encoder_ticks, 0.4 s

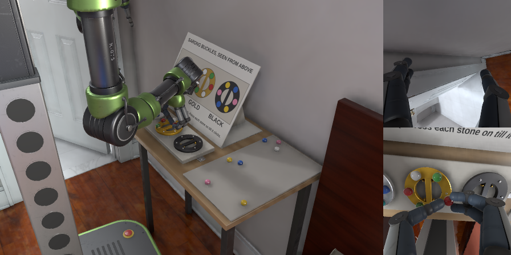R joints -32 -8 104 38 -85 105, 340 19 49, 0 -1 -100, 29 -96 1, 9, tips 0 -13 129, 12 13 130, -12 13 130. L joints 57 28 89 9 -107 12, 452 762 259, 41 63 -66, -16 -66 -73, 126, tips 0 75 145, 12 -74 147, -12 -74 147. Torso joints 694. Base. Camera -102 -991 749, 38 75 -54, 89 -45 -1
1689,1954,3227,2486,1081,3239,9,0,-13,129,12,13,130,-12,13,130,2698,2363,3058,2151,833,2188,126,0,75,145,12,-74,147,-12,-74,147,694,0,0,2048

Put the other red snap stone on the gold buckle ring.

1690,1954,3219,2490,1089,3231,5,0,-10,128,12,12,130,-12,12,130,2698,2363,3057,2151,834,2188,126,0,75,145,12,-74,147,-12,-74,147,694,0,0,2048
